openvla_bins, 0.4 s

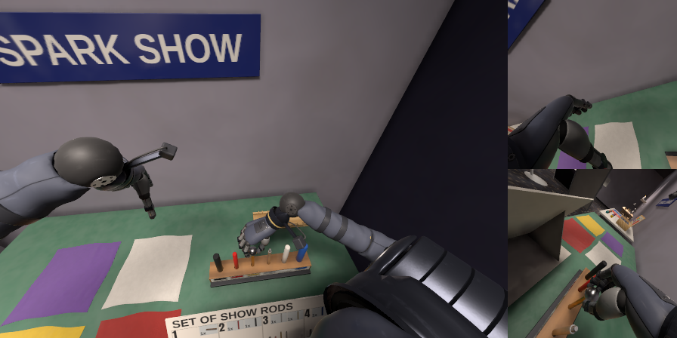R 4 279 578, -5 79 61, -97 11 -22, 21, tips 18 35 125, 23 73 127, 3 71 127, -13 79 122, -28 81 109. L -277 76 449, 0 77 64, 50 56 -66, 96, tips 15 12 123, 21 -106 124, 4 -106 125, -13 -107 122, -28 -104 102. Base. Head -30 40. Camera 1551, 0 -77 -64

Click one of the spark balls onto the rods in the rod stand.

127 131 130 128 128 128 15 128 128 128 128 128 128 128 128 128 128 128 128 128 128 128 128 128 128 128 128 128 255 128 128 128 128 128 128 128 128 128 128 128 128 128 128 128 128 128 128 128 128
